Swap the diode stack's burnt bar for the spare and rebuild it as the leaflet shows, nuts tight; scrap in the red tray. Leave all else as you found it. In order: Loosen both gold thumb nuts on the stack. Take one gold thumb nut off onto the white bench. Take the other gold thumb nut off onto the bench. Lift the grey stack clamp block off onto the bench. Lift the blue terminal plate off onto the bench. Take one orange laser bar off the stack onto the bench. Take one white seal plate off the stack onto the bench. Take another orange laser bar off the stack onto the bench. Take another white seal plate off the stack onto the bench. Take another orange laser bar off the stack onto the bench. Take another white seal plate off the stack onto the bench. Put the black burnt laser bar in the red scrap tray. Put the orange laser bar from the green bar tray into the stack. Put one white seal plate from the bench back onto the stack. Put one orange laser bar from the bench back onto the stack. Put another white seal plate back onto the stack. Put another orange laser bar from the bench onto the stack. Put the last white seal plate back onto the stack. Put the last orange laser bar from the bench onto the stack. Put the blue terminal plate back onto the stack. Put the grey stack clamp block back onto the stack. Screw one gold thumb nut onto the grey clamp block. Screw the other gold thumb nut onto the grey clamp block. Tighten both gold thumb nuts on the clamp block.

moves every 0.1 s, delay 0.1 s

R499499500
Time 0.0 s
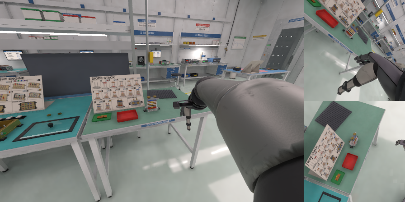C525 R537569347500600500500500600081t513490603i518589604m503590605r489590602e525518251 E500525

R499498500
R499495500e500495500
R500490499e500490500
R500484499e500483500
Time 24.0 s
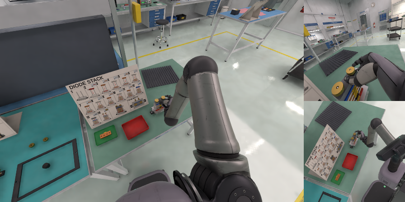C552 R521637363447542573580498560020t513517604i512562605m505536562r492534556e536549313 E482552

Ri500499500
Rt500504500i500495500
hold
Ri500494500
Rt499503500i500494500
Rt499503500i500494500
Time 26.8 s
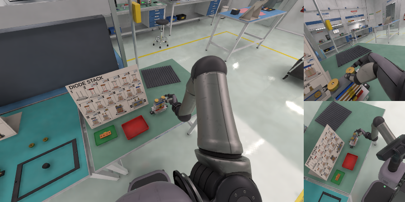C552 R521637364422542546550498587010t515522604i513553605m506538553r491536547e542549313 E482552

R503499500500478500500t503535482i508466480
R504498500500476498500t504538478i509462475
R505498501499473495500t505541474i510459470
R505497502498468490500t505543470i511457465
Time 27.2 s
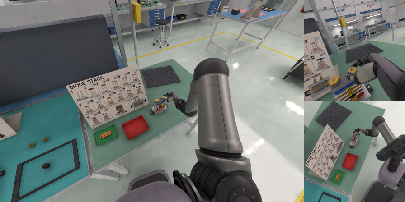C552 R520637364412542524525498597007t515525604i513552605m506538553r491536547e545551313 E482552

R509496503499464485500t505540472i510460467e487507503
R512495505501460480500t505537474i510461468
R507498505503456477500t500528480i508467472
R507499504504464480500t499527479i509466470
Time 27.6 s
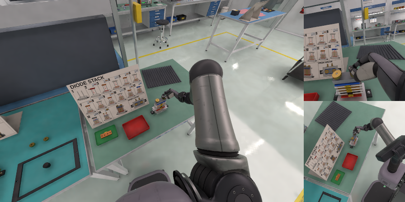C552 R520636364418555486482497598000t521542598i515541601m506538553r491536547e541553315 E482552

R509500500502479488500t497517486i509467470
R512500498501492495500t495510493
Rt495509494
R512501498i509467469
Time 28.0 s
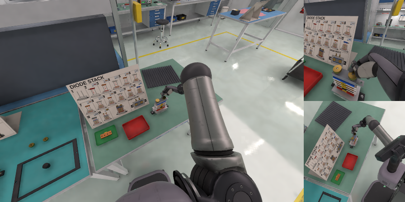C552 R520636364436569464451500587000t524556589i515539601m506538553r491536547e537555315 E482552

R503500499500500500500
Rt495508495i508467468
Rt495507495
Rt496507495i507469468
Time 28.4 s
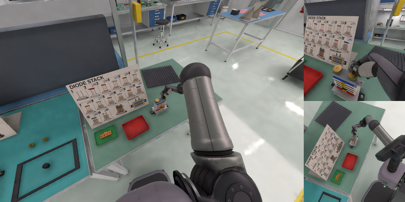C552 R519636364437568464450500587000t524557590i515538601m506538553r491536547e536556315 E482552

R505499498
Rt496505497i505471471m500500499r500500499
Rt495500502i503477479m500500498r500501498
Rt491471517i494512503m500499510r500497509
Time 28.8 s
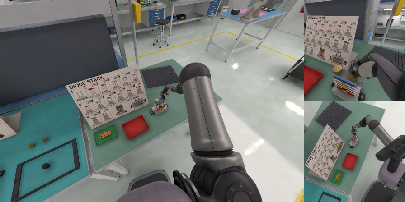C552 R518636364437568464450500587000t525556590i516536600m506538552r491536546e535556315 E482552

Rt491472517
Rt492477513i494512503
Rt494490505i494511502
R503497503500503501500t496487501i494517501
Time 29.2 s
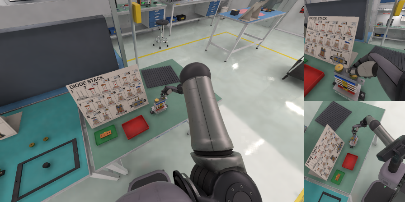C552 R519636364437568464450500587000t519532607i514544602m506537562r491533555e535555316 E482552

R503490503500506501500t497483500i493526501
R503486501499514503500t496482498i494527501
R502487497499523505500t497489498i496511499
R502492494499531507500t498497498i498498499
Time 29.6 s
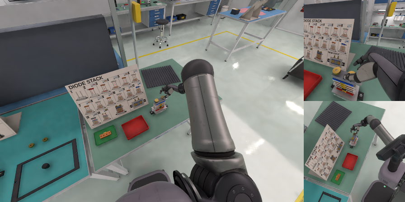C552 R519633364432567470460500591025t515516606i511570603m506537563r491533556e535552314 E482552

R503497493499536508500i499493500
R504500494500537508500i499494501
R503500494500537508500t499501500i499497501
R502500494501537508500i500498501
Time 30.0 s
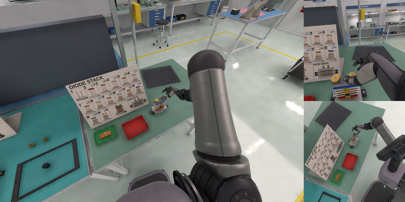C552 R520631364419559502501498600023t514515605i511565604m506537563r491533556e537544311 E482552

R501500493502537508500e495493496
R501501493503537507500e489497498
R501501494504537507500e485501500
R501501494505538506500i501499501
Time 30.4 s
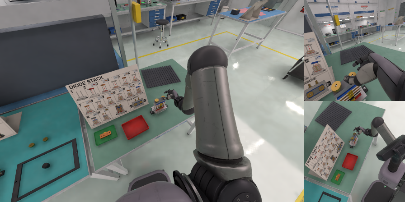C552 R521631363423551540545498589022t513516605i512564605m506537563r491533556e536540310 E482552

R501501494505538506500i501498501
R501501494504532505500
R501501496503520503500
hold
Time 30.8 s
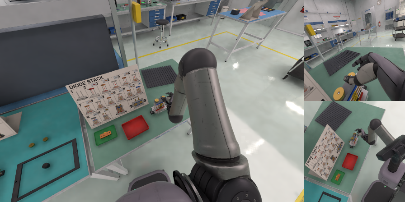C552 R522631363443543570577498563021t513516605i512562606m506537563r491533556e531542310 E482552

hold
hold
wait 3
R498504500
R496510500
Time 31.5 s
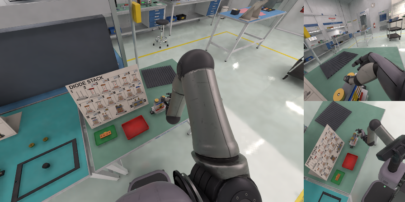C552 R522632363446542573580498560021t513516605i513562606m506537563r491533556e530543310 E482552

R495513500
R495513499
R497509499
hold
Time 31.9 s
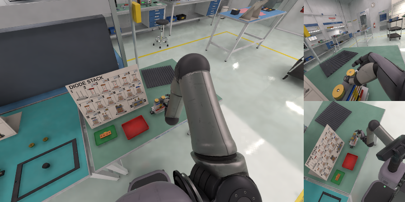C552 R521636363446542573580498560021t513516605i513562606m506537563r491533556e529547312 E482552

R499501499
hold
hold
Rt499506500i500494500
hold
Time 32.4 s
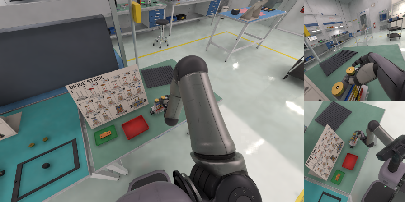C552 R521637363446542573580498560021t513516605i513562606m506537563r491533556e528548312 E482552

Rt500506500i500494500
Rt500506500i500494500
Rt500505500i500498500
Rt501510497i502489497r500500499
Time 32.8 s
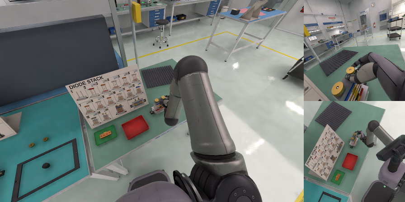C552 R521637363446542573580498560012t513522605i512556606m506537563r491533556e528548312 E482552

Rt503529487i506470486m500500498r500500498
Rt507543473i510457471m500500497r500500497
Rt508546468i511455465
Rt508546468i512455464m500500497r500500498
Rt508545469m500500497r500500498
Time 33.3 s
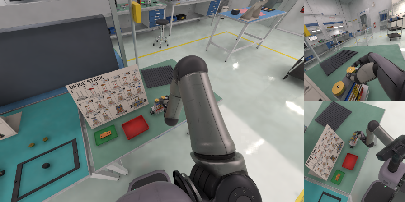C552 R521637363446542573580498560007t512527604i513556605m506537560r491533553e529548313 E482552

Rt508543470r500500498
Rt508542471i512452464m500500497r500500498
hold
R502498501500498499500m500500497r500501498
R503498501500492499500
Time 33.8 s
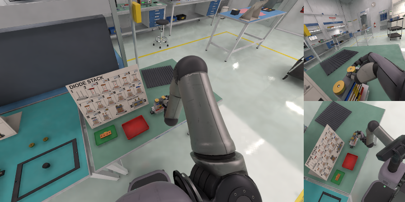C552 R521637363446542573580498560007t512528603i512557605m506537556r491534550e529548313 E482552

R504498502500487500500
R504499502500484500500m500501498r500501498
R504499502501484500500e506500501
R503498502501483500500
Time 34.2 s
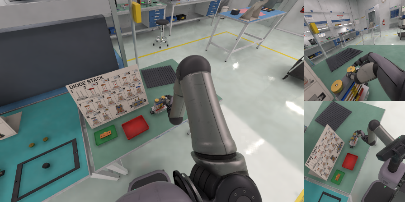C552 R521637363437543565571498570007t513527604i512556604m506537554r491535549e531548313 E482552

R503498502500482500500t507544469i512454466r500501499
R503498502500481500500
R503498502500484500500
hold
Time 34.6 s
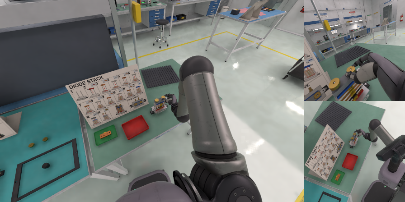C552 R521637363424543549553498585008t516526604i513555603m506538552r491536547e533549313 E482552

R501497500500495501500t504545468i511455468
hold
hold
hold
